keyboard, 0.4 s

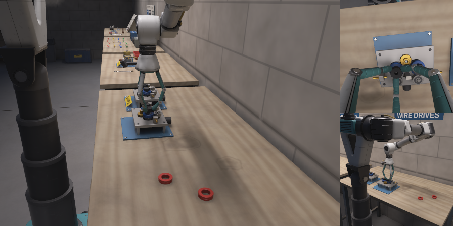R -74 369 937, 0 100 0, 40 0 92, 24, tips 0 -18 199, 15 9 199, -17 9 199. Base. Camera 1281, 1 38 92, 100 -2 0

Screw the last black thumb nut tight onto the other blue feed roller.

> d1 f1 e39 x15
